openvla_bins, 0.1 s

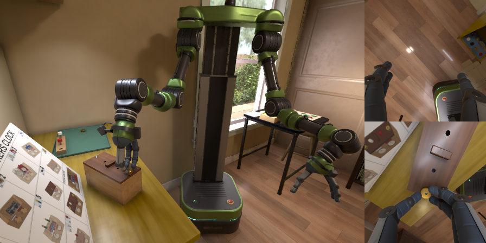R -169 140 536, -3 94 35, 12 -34 93, 13, tips 0 -16 145, 12 15 146, -12 15 146. L 532 288 694, -9 99 12, -97 -11 21, 126, tips 0 75 145, 12 -74 147, -12 -74 147. Base. Camera 1258, 3 -94 -34

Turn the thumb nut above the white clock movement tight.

128 129 128 130 90 114 25 128 128 128 128 128 128 128 128 128 128 128 128 128 128 128 255 128 128 128 128 128 128 128 128 128 128 128 128
